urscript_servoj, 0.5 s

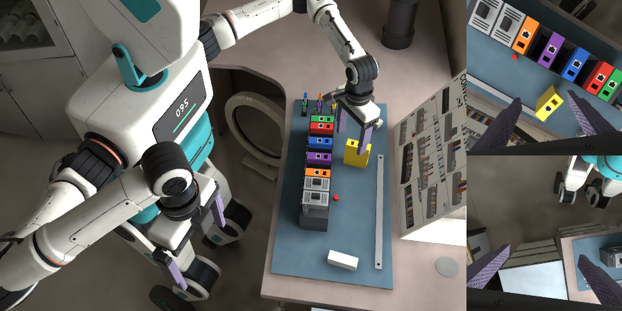R joints 139 57 -104 107 -56 108 -127, 360 -275 412, 0 0 -100, 0 100 0, 128. L joints 103 55 -110 99 97 -80 98, 474 297 159, 0 -1 -100, -83 56 0, 85. Torso joints 307. Base. Camera 658 -513 1138, -38 50 -78, 87 48 -11
servoj([2.4330, 0.9864, -1.8226, 1.8689, -0.9762, 1.8835, -2.2234]) # right
rq_move(0) # right
servoj([1.8054, 0.9517, -1.9203, 1.7231, 1.6861, -1.3923, 1.7090]) # left
rq_move(85) # left
set_torso([0.307])
set_base([0.000, 0.000, 0.0000])

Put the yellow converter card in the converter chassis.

servoj([1.7924, 0.9591, -1.9719, 1.6213, 1.6867, -1.3499, 2.2572]) # left
